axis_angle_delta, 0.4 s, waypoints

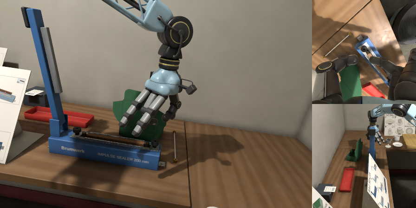R 746 -135 163, -1 2 -100, -94 33 2, 28, tips 0 -27 158, 30 125 157, 0 24 160, -30 125 157. Camera 201 -344 437, 87 36 -34, 43 -90 12

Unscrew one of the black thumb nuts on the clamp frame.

position: 1.8 -3.4 -0.9; rotation: 0.15 0.04 0.99 19.0; gripper: 1.8; thumb: 0.0 0.6 0.0; index: 0.0 0.0 0.0; middle: 0.0 -0.6 0.0; ring: 0.0 0.0 0.0
